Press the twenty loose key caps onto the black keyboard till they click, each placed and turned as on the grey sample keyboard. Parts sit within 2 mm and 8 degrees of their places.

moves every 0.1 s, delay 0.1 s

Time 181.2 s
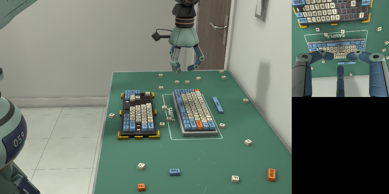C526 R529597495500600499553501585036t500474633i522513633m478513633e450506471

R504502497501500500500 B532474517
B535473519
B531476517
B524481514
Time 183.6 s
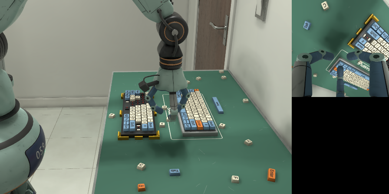C526 R512613442501600500484500599036t500474633i523513633m477513633e454486439

R470522453500482500500
R471524455500483500500
R476523464499486500500
R482520474499489500500
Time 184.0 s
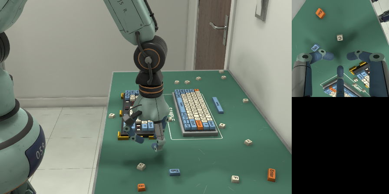C526 R499623422500600501459499591036t500474633i523513633m477513633e454485429

R490512486499494500500
hold
hold
hold
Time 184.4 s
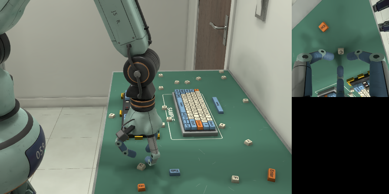C526 R496627417500600500452500588036t500474633i523513633m477513633e456487425

hold
R500512501t500506500i495498500m505498500
R500522501500499501500
R500520501i496498500m505498500
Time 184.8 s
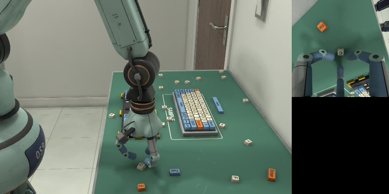C526 R495630417500600500452500588031t500477633i521512633m479512633e457488425

R500512501t500503500i496497500m504497500
R500505500t500502500i496497500m504497500
Rt500503500i496498500
Rt500499499i499499499m501499499
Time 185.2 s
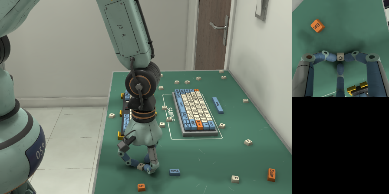C526 R496635417499600500451500587020t500481633i516509633m484509633e462493424

R500500500t500500499i499499499m501499499
Rt500501499i498498499m502499499
hold
hold
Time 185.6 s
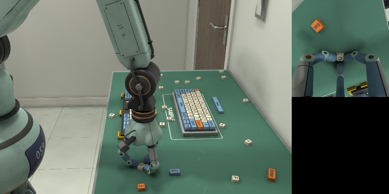C526 R496635417500600500451500587019t500481632i515509633m486508632e461493424

Ri499499499
hold
hold
R500493503500501500500
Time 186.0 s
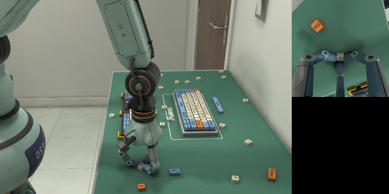C526 R496635417500600500451500587018t500481632i514509633m487507632e461493424

R499485507500502500500
R498482519500506500500
R497482533500511500500
R496484548500515500500
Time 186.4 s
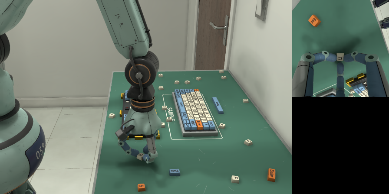C526 R495629423500600500457500591018t500481632i515509633m487507632e458489427

R494487557500517500500
R493491560500518501500
R494493561501519501500
R495495562501520500500
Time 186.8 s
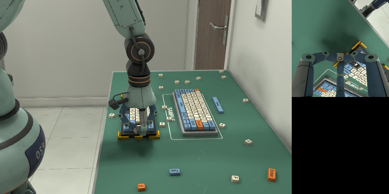C526 R493623448500600499482501598018t500481632i514509633m487507632e453484440

R494497562501520500500
R494499561501519500500
R494500561501519500500
R494502561501520501500
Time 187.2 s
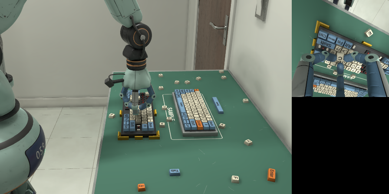C526 R490622474500600499512501599018t500481632i514509633m487507632e450485454

R495505560501519501500
R495508549501515500500
R496510537501512500500
R498507520
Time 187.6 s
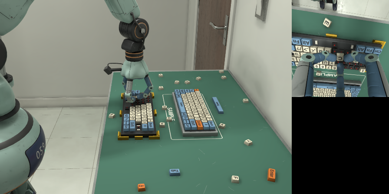C526 R488625498500600500537500593018t500481632i514509633m487507632e449489467

R500502506500502500500
hold
hold
R500503500
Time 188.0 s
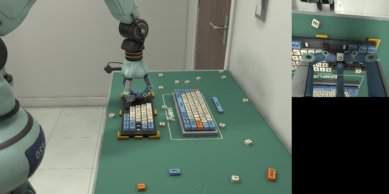C526 R488626501500600499540501591018t500481632i514509633m487507632e450491471

R500506501
R501506501
R501503501500501500500
R500501500
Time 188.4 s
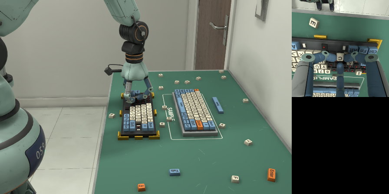C526 R488628502500600500541500591018t500481632i514509633m487507632e451493471

hold
hold
hold
Rt500501500i500499500
Rt500501500i499500500
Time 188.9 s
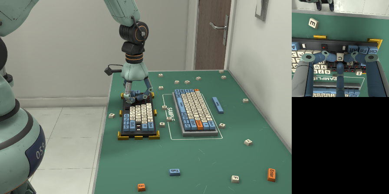C526 R488628502500600500541500591018t500481632i514509632m487507632e451493471

Rt500498500i502501500m498501500
hold
hold
Rt500500499i502501500m497502500
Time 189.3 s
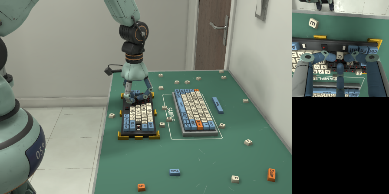C526 R488628502500600500541500591021t500479632i516510632m486508632e451493471

R500499500t500501500
R500497500
R500496500
Rm500500501
Ri500499500m500500501
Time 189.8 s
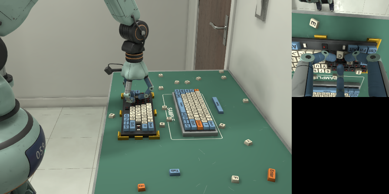C526 R488627502500600500541500591023t500480632i517511633m483510632e450492471

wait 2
R499500500t500505500i496498500m504498500
R498500499i496498500
R497500499i496498500m504498500
R497500499t500504500i496497500m504497500
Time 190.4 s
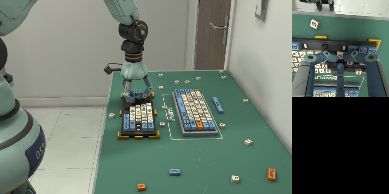C526 R487627501500600500541501591016t500485632i514508633m486508633e450492471

R497500499t500504500i496497500m504497500
R497500499501500500500t500504500i496497500m504497500
R498500499t500504500i495498500m505498500
Rt500504500i495498500m505498500
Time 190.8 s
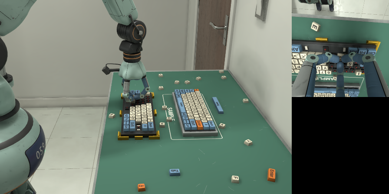C526 R486627501500600500541500591006t500489632i510505633m490505633e449491471

R499502500t500504500i495498500m505498500
R499505500t500505500i496497500m504498500
R500508500t500502499i497498498m503498498
R500511500t500503498i496498497m504497497
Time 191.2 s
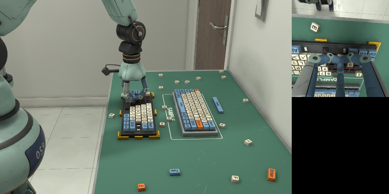C526 R486627501500600501541499591000t500492633i507504634m493504634e450492471

Rt500505496i492496494m508496494
Rt500508496i489494493m511494493
R500509499t500508496
hold
R500507499
R502498496499498501500t500501498i495497496m505497496
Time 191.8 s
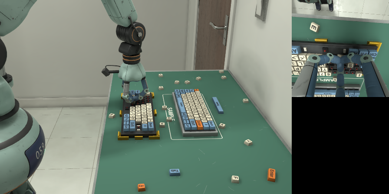C526 R486628501500600501541499591000t500492632i507504632m493504632e450492471

R507489490499496500500t500490501i507504499m493504499
R516486479500492500500t500483501i515508500m485508500
R524489467500487500500t500483502i515509501m485509501
R532494456500483500500t500490500
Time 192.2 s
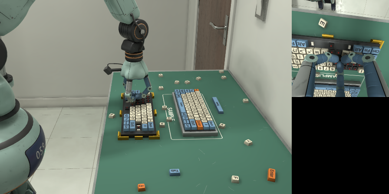C526 R491624494500600500532500595020t500480633i515509632m485509632e451489464

R535497451500481500500
R536498450500480500500
R537498448500480499500
R536499449500480499500
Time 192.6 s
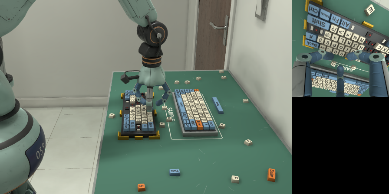C526 R506622473499600501504499600035t500474633i522513633m478513633e458491452

R536500449499480499500
R536501449499480499500
R536501450500480500500
R536502450500480500500
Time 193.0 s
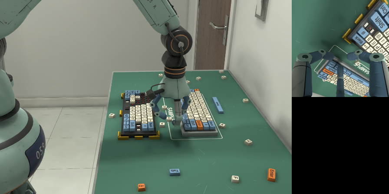C526 R520622453500600501478499597036t500474633i522513633m478513633e463494443

R537502448499479499500
R536503449499480499500
R536504450500480499500
R536505450500480499500
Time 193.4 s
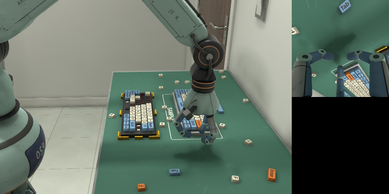C526 R536623430499600501449499586036t500474633i522513633m478513633e471503432

R535506451499481499500
R529508460499484499500
R522509469500488499500
R511506484500494499500
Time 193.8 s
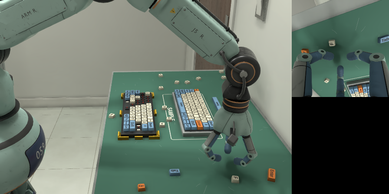C526 R551626409499600500427499568036t500474633i522513633m478513633e478517421

hold
R500500501
hold
R500502500t500506500i496497500m504497500
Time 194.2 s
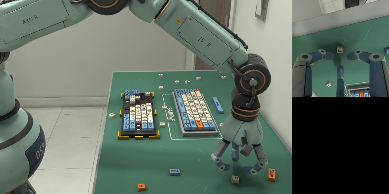C526 R553627405500600500423499564036t500474633i522513633m478513633e480521419

R501512498500501500500
R501521497500502500500t500505500i496498500m505497500
R501519498t500504500i495498500m505498500
R500512499i495498500m505498500
